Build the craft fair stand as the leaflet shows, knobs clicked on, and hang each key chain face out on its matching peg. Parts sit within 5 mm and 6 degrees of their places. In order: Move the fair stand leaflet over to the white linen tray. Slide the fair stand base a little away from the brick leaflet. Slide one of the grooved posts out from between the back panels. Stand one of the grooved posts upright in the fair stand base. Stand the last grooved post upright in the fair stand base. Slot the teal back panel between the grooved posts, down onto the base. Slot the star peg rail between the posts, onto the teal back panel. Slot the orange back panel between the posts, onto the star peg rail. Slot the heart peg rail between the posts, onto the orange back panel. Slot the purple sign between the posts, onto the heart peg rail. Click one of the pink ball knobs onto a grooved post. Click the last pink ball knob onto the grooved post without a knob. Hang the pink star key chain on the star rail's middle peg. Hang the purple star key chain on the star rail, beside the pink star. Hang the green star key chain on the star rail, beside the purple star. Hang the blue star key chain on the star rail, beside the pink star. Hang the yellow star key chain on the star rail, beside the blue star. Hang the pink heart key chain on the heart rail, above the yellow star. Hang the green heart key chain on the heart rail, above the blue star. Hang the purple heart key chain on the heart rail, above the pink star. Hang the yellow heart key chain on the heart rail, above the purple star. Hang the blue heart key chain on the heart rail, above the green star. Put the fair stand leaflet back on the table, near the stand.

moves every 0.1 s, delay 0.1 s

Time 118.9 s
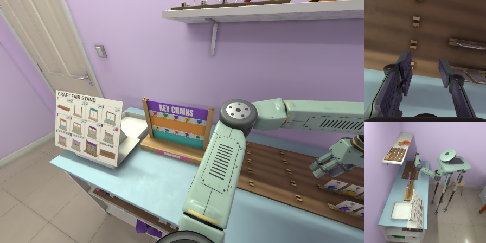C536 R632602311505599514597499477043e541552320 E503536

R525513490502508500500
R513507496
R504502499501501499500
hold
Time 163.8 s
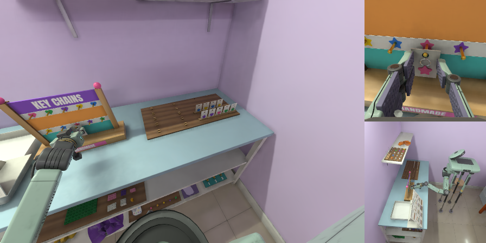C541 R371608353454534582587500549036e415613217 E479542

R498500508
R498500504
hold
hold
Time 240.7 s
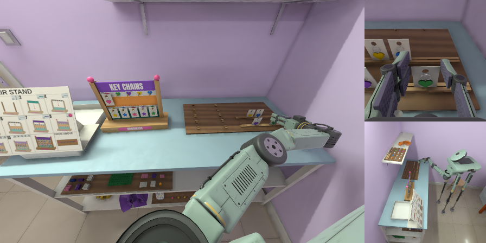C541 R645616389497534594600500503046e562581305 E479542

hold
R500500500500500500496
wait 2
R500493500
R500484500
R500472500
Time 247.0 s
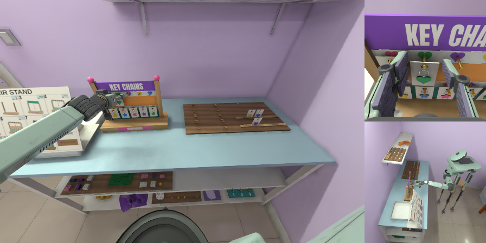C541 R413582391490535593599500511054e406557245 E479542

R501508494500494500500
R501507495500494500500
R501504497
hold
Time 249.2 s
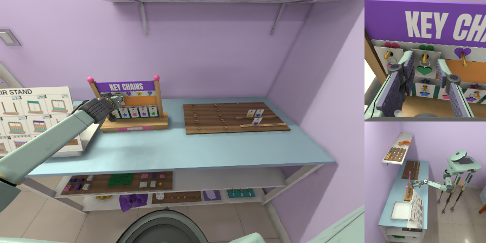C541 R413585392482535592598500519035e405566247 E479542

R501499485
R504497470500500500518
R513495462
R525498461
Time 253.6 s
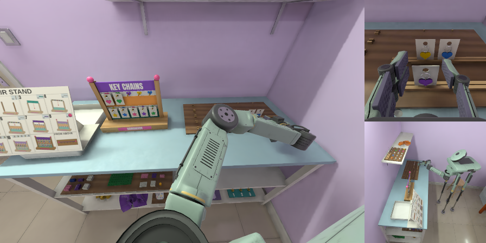C541 R616615387497534594600500504054e531569327 E479542

hold
hold
R500499500499501500489
R500500500
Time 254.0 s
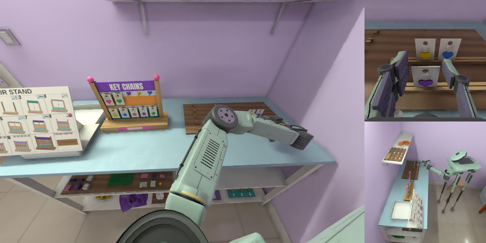C541 R616616388497534594600500504054e532570327 E479542

R500500500500500500500
hold
hold
R500500500500500500496
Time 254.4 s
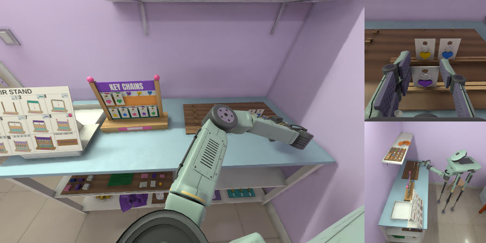C541 R616616388497534594600500503045e531569327 E479542

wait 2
R500493500
R500485500
R500473500
R499463500
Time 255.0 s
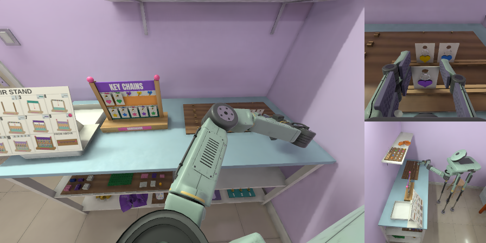C541 R616612388497534594600500503045e531568327 E479542

R496456500
R490454499
R474466498e472479505
R457480498e458482509
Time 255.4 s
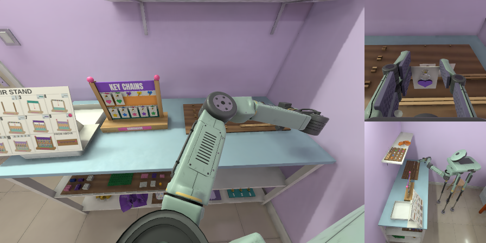C541 R613593387497534594600500503045e527558326 E479542

R444491498e446485510
R438495496500499500500
R436496496
R434496496
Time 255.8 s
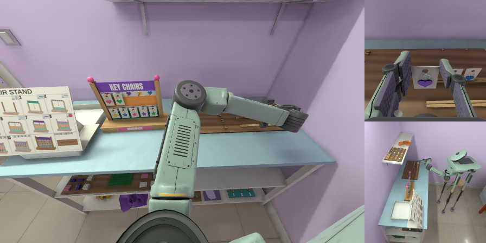C541 R588589386498534594600500503045e505550330 E479542

R434496496e438493494
R435496496499498500500e436506494
R434496497e435505488
R435496497e438497479
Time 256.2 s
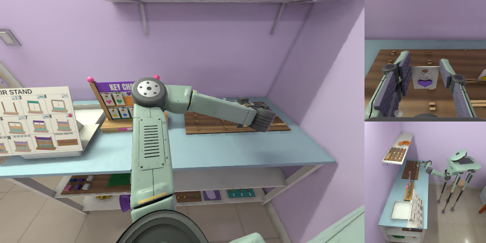C541 R560587384497535594600500504045e477547328 E479542

R435496496e436502474
R435496496e436517472
R434496496e436515464
R435495496e441507455
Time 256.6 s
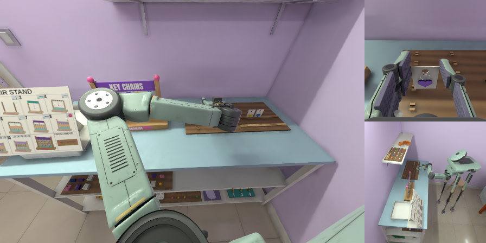C541 R532585382496535594600500504045e448550317 E479542

R435495496e446504448
R435496496500499500500e451506444
R434496496e455509439
R435495495e461510435
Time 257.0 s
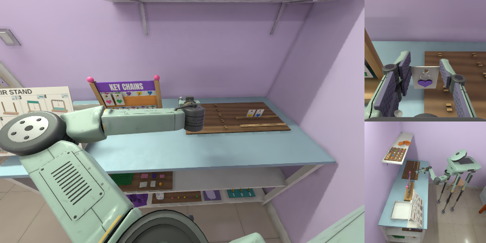C541 R503583380496535594600500505045e424553295 E479542

R436495495e470510435
R437495496500499500500e476510437
R436495496
R436495496
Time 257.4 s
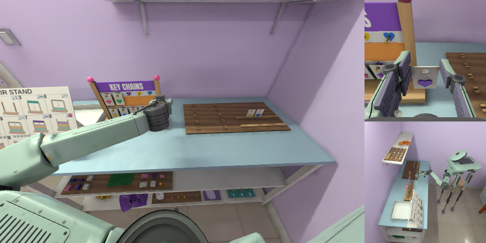C541 R475580378495535594600500506045e409557266 E479542

R435495496
R435495496
R437496498
R441496503
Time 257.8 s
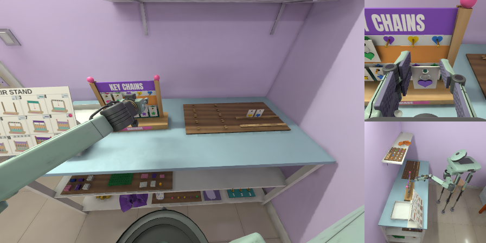C541 R446578377495535594600500506045e406558242 E479542

R455499516
R467502527
R483504530
R494503525
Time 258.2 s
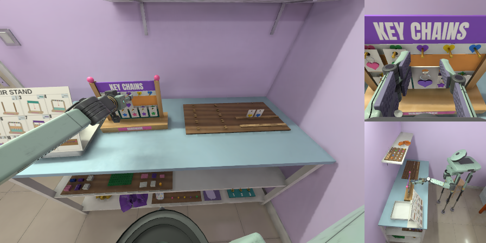C541 R428578385495535594600500505045e407555239 E479542

R500502514
R501501504500499500500
hold
hold
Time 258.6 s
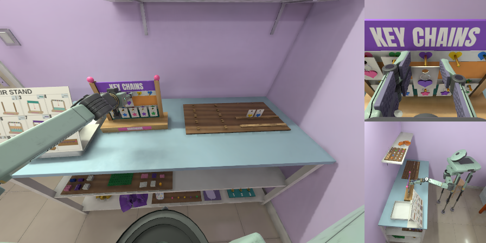C541 R427579390494535594600500506045e407556245 E479542

hold
hold
R500501505
R500501510
R500502510
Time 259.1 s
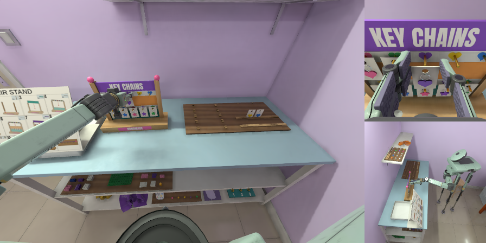C541 R427579391494535594600500506045e407556247 E479542

R500502507500500500510
R499501503500500500507
hold
hold
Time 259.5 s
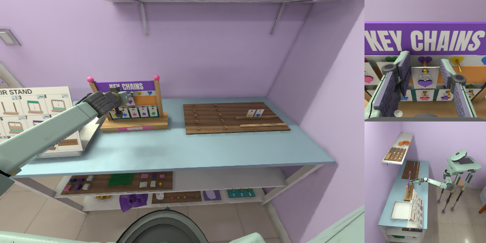C541 R427580394494535593600500506049e407557249 E479542

R501501500500499500500
R501505497500497500500
R502508495500495500500
R501508494500494500500
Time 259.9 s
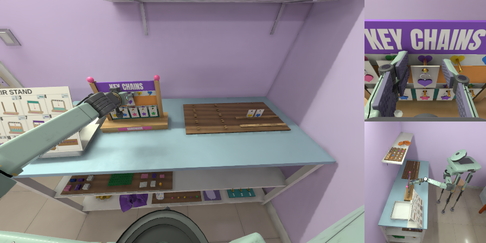C541 R427581393491535593600500509053e406560249 E479542

R502508494501494500500
R501508494501494501500
R501508495500495500500
R501505497500497500500
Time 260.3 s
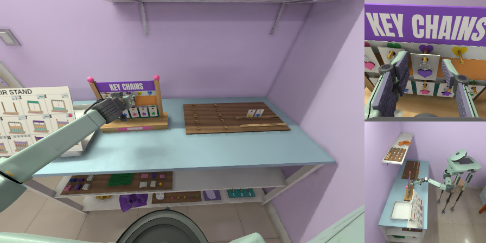C541 R428584391484534593599500517053e405565249 E479542

hold
hold
R500500500500500500483
hold
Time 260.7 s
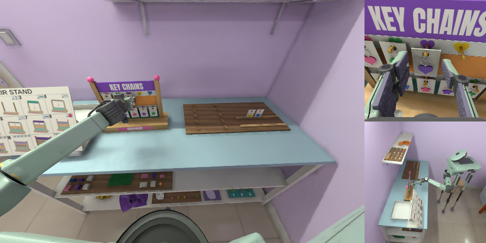C541 R428585390481534592598500520053e405566250 E479542

hold
hold
hold
hold
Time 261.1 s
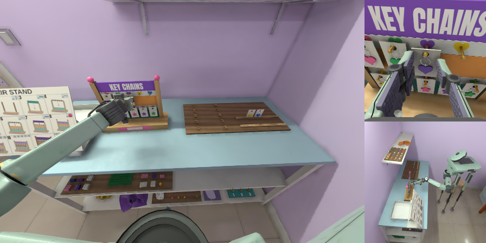C541 R428585390481534592598500520036e405567250 E479542

hold
R500500503
R499500507
R499500508
R499500507
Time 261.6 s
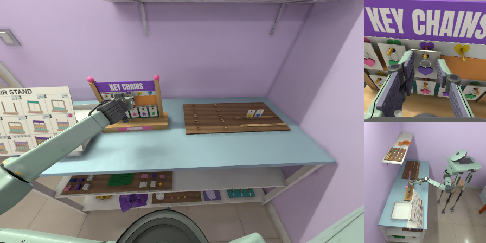C541 R428585392481534592598500520036e405567251 E479542

R500500504
R500500502
hold
hold
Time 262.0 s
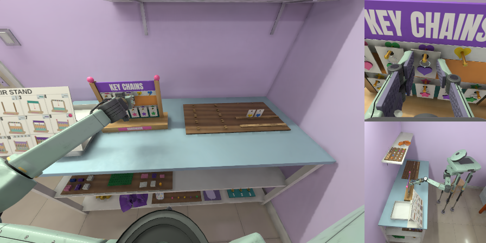C541 R428585393482534592598500520036e405566253 E479542

R501498485
R504497470500500500517
R513496462
R525497464500501500500
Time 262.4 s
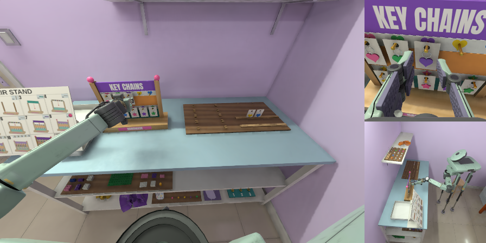C541 R429584385481534592598500520039e405566247 E479542

R541500479
R555503494499502500500
R562505505499503500500
R563505509500502500500
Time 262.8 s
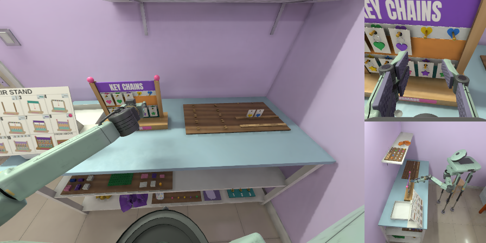C541 R448585377483535592598500518053e405566246 E479542

R565505510500502500500
R565505510500502500500
R563504509500502500500
R564504509500502500500
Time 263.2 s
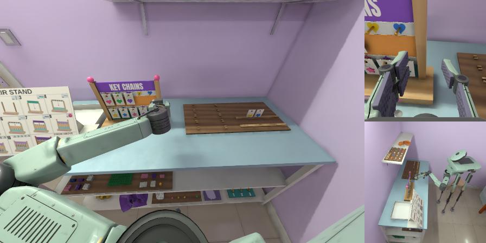C541 R476587381486534593599500515053e409564271 E479542

R564505510500502500500
R564505510500502500500e538500561
R563504509500502500500
R564505509500502499500
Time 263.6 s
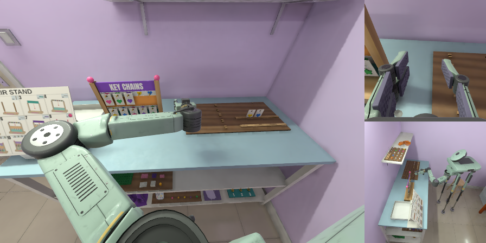C541 R505589386489534593599500512053e423562298 E479542

R562504509500502500500
R564505509500503500500e554503542
R564505509500503500500e556506537
R562505509e556500530
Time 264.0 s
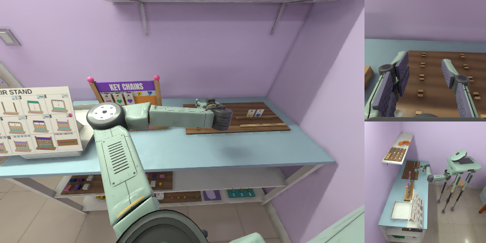C541 R532591390492534594600500509053e445562319 E479542

R564505509500502500500e560488524
R563504509500503500500e559490518
R565504509
R564505510500503499500
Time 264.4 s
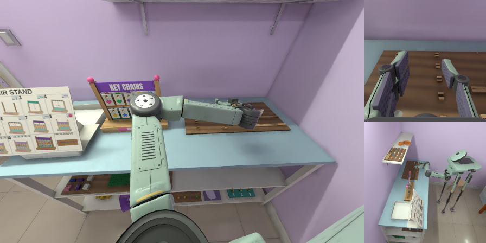C541 R561593394494534594600500506053e471560330 E479542

R562505510500503500500
R562505509500503500500e557502502
R562508509500503500500e558500497
R561510511
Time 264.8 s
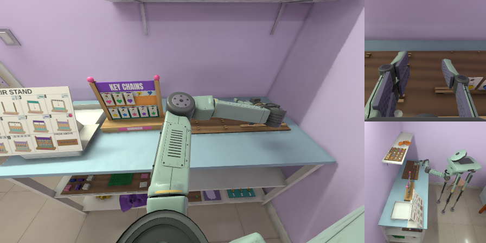C541 R589595398497534594600500503053e498562334 E479542

R555517512500502499500
R548523512e549512489
R534521511e536508489
R522515508e523508492
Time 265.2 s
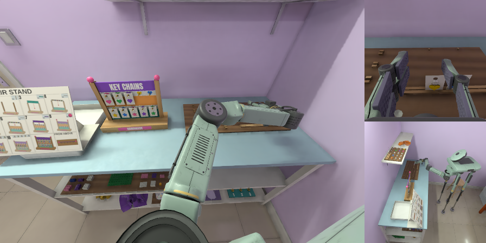C541 R612603403498534594600500502053e523566330 E479542

R509509505
R501503503
hold
hold
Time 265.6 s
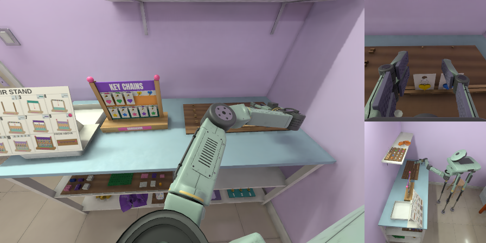C541 R616606404499534594600500502053e530568327 E479542

R499513503
R499524504e502509500
R500524505500501500500e504505499
R500515505e504502499
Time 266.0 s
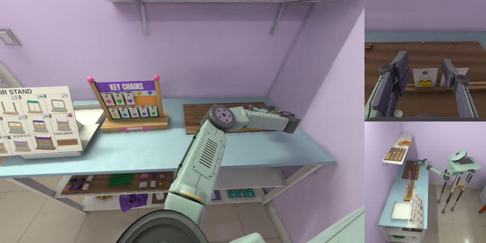C541 R615613405499534594600500501053e530571327 E479542

R499508505e502500499
R499505505e501502500
R500502504
hold
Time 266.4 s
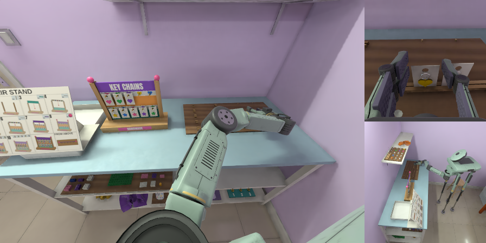C541 R615616408499534594600500501052e532572327 E479542

hold
R499500501499500500490
hold
hold
R500501500
